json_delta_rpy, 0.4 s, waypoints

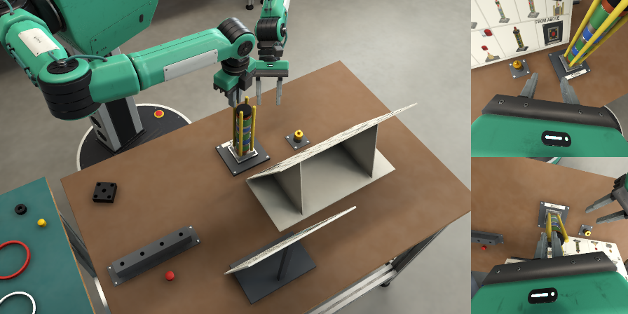R 573 17 240, 0 -1 -100, -1 100 -1, 9. L 582 165 117, 46 -54 -70, -76 -65 0, 48. Camera 1061 -548 1080, -36 42 -83, 76 65 0

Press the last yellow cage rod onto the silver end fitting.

{"right": {"position": {"x": 0.1, "y": -1.1, "z": -10.7}, "grip": 0.00}, "left": {"position": {"x": 0.1, "y": 0.1, "z": -0.1}}}
